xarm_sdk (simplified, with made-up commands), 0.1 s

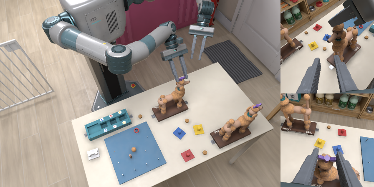R 573 172 1103, 67 -15 -72, -21 -98 1, 41. L 518 322 1110, 45 -57 -68, -79 -62 0, 32. Base. Camera 1036 -337 2018, -48 26 -84, 58 81 -8
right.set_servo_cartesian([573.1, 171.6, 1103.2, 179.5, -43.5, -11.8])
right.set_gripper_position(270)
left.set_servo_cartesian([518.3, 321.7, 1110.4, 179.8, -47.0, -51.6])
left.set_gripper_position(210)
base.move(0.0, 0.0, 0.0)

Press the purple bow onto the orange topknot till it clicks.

right.set_servo_cartesian([573.5, 171.7, 1103.9, 180.1, -43.5, -12.2])
right.set_gripper_position(370)
left.set_servo_cartesian([518.2, 321.8, 1110.9, 179.8, -47.0, -51.6])
base.move(0.1, 0.0, 0.0)
